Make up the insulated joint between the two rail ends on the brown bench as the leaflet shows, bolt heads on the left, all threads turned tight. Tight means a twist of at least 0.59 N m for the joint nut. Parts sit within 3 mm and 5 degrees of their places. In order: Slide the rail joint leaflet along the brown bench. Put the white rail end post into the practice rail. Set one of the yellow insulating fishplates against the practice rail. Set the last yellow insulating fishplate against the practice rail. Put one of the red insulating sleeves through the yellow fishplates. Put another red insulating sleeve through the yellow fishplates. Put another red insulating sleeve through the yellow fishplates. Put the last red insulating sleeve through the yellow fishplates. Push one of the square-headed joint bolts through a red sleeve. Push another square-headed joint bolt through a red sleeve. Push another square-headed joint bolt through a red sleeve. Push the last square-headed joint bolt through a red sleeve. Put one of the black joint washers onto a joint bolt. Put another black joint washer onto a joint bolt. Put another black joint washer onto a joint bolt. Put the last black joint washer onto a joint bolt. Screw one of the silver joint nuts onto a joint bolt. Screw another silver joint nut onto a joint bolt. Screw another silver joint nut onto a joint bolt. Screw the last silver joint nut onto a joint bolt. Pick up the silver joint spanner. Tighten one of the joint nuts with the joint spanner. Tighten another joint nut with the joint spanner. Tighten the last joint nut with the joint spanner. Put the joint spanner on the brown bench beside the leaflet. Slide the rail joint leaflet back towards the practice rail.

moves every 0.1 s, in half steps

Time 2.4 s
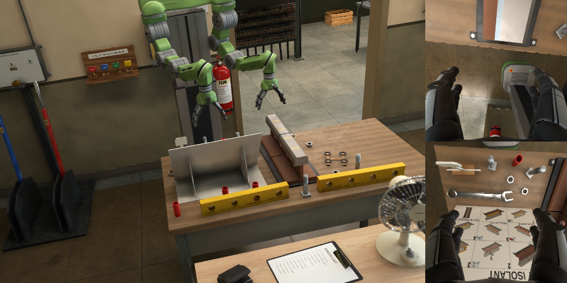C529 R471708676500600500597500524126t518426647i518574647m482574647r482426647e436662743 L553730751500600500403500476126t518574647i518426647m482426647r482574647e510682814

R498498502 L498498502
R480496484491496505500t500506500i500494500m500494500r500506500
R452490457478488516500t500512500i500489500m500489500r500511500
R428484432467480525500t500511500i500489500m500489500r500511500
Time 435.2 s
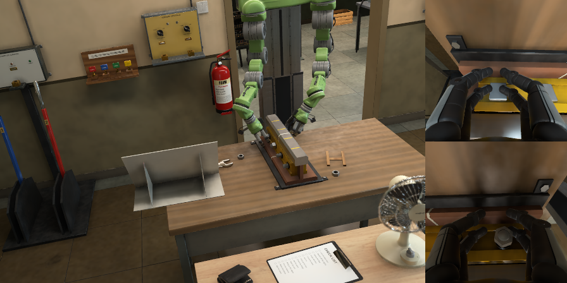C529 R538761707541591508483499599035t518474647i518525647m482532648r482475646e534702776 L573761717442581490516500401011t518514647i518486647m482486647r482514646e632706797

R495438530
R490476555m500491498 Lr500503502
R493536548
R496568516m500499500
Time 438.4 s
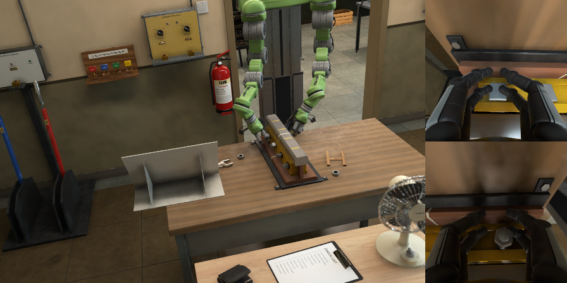C529 R538761707541591508483499598035t518474647i518526647m482531648r482475647e534702776 L573762717442581490516500401011t518514647i518486647m482486646r482513646e632706797

R495438530 Lr500502501
R490474555m500491498
R491534547 Lr500502501
R496568516m500499500
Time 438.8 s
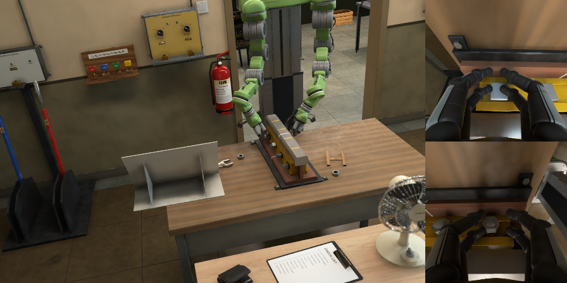C529 R537759714542591506483501599035t518474647i518526647m482525647r482470647e535701783 L573761718442581490516500401011t518514647i518486647m482486646r482515647e632705797

R502562476
R507530450r500507499
R506504456 Lr500501501
Rr500501500 Lr500501501
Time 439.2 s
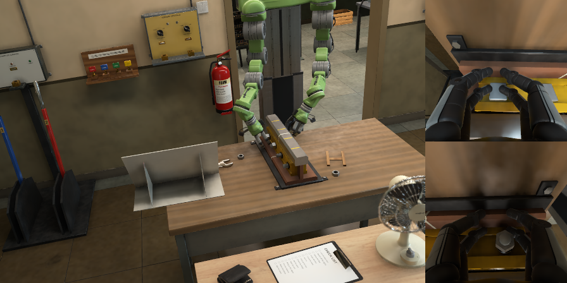C529 R538766707541591508483499599035t519475647i518526647m482526647r482475646e534703776 L572761717442581490516500401011t518514647i518486647m482486646r482513646e632705797

hold
Rm500499499
hold
R502474500m500499499 Lr500501501
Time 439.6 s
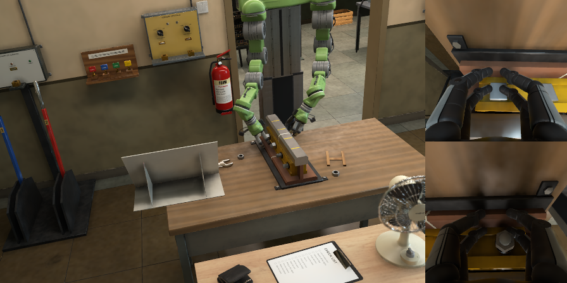C529 R538766707541591508483499599035t519475647i518525647m482526647r482475647e534703776 L572761718442581490516500401011t518514647i518486647m482486646r482514646e632706797

R502436502
R498430520
R491456547m500492498
R489512553m500493499
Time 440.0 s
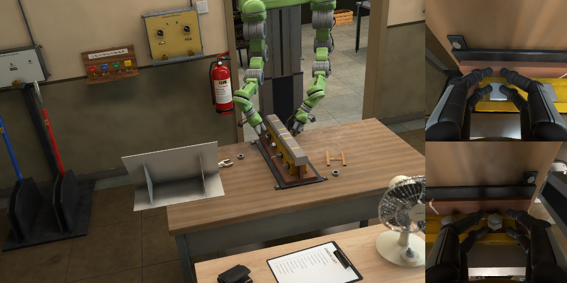C529 R538756713541591507483500599035t519475647i518525647m482526646r482475647e535700780 L573761718442581490516500401011t518514647i518486647m482486646r482514647e632705797

R493560531m500498500
R501568492 Lr500501501
R506544458m500501501
R507486448r500506499
